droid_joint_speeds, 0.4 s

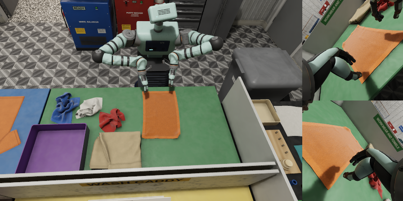R joints 92 65 -76 137 76 -95 117, 465 -108 893, 7 1 -100, 98 18 7, 34, tips 13 16 105, 18 63 105, 3 63 105. L joints 124 57 -105 142 79 -85 140, 420 83 904, 4 0 -100, -99 11 -4, 34, tips 13 -16 105, 17 -62 106, 4 -63 105. Torso joints 161. Base. Camera 1321 -165 1953, -58 7 -81, 6 100 5

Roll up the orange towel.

[-0.01, -0.42, -0.28, 0.12, -0.08, -0.69, 0.99, 0.58, 0.000, 0.000, 0.000, 0.000, 0.000, 0.000, 0.000, 0.000, 0.000, -0.29, -0.18, -0.19, -0.03, -0.39, -0.33, 0.52, 0.59, 0.000, 0.000, 0.000, 0.000, 0.000, 0.000, 0.000, 0.000, 0.000, 0.000, 0.000, 0.000, 0.000]
